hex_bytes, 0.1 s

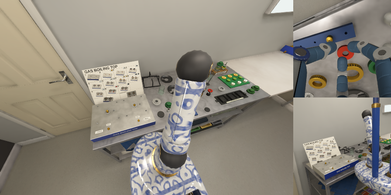R 303 651 403, 0 100 -1, -82 1 58, 22, tips 0 -19 146, 17 9 146, -16 10 146. Base. Camera 1595, 0 77 64, 100 0 0

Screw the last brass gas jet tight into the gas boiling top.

7D77C58288077FA706D87800800800800800800800800800800800800
